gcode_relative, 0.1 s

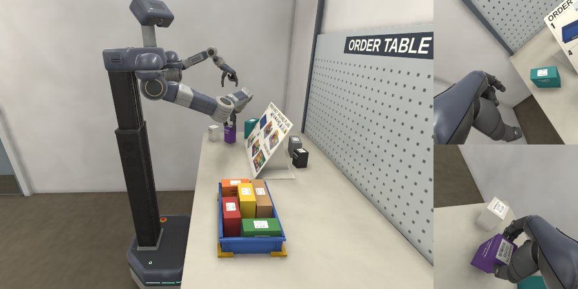R 411 198 953, 0 0 -100, -60 80 0, 47, tips 15 14 124, 24 76 125, 7 76 125, -10 40 60, -21 40 55. L 422 418 1171, 0 0 -100, -100 5 0, 51, tips 15 -1 124, 15 -92 126, 6 -44 74, -10 -40 66, -21 -40 59. Base. Camera 336 -1151 1421, -1 92 -40, 100 0 -2

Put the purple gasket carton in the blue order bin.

T1 G91 G1 X-0.9 Y-13.3 Z8.6 A-0.1 B0.0 C-1.0 S32.4
T1 M100 (little) -0.1 0.5 -1.1
T2 G91 G1 X0.0 Y0.0 Z0.0 A0.0 B0.0 C0.0 S51.0
